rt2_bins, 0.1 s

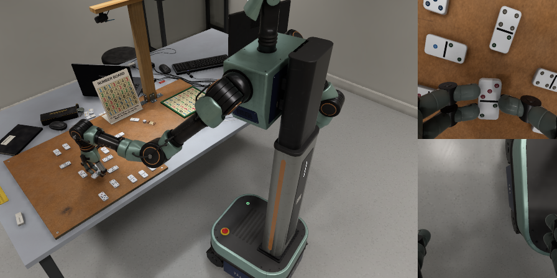R 3 -309 447, 0 0 -100, 9 100 0, 126, tips 0 -75 146, 12 74 147, -12 74 147. L 550 499 785, 0 0 -100, -100 -7 0, 17, tips 0 19 130, 12 -15 131, -12 -15 131. Base. Camera -451 992 1793, 47 -60 -64, -80 -60 -3

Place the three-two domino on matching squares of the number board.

0 128 128 128 128 128 128 0 128 128 128 128 128 128 128 128 128 131 110 129 128 129 152 250 128 128 128 128 128 128 128 128 128 128 128 128
